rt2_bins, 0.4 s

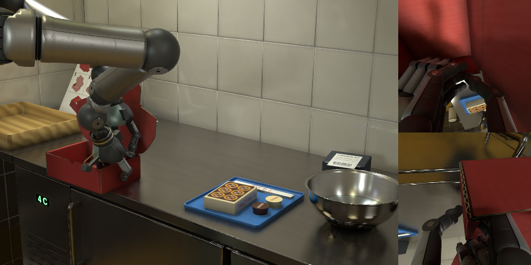R 523 -101 35, 49 13 -86, -10 99 9, 6, tips 0 -11 144, 23 13 146, 0 13 146, -23 12 146. L 566 -90 92, 13 -24 -96, 97 -17 17, 0, tips 0 7 144, 23 -3 145, 0 -6 145, -23 -2 146. Base. Camera -558 -1325 632, 73 63 -28, 65 -76 0

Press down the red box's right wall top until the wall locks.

0 128 128 128 128 128 128 255 128 129 127 128 128 128 128 128 128 128 128 128 128 128 122 128 129 127 255 128 127 128 128 128 128 128 129 128 128 128 128 128 128 128
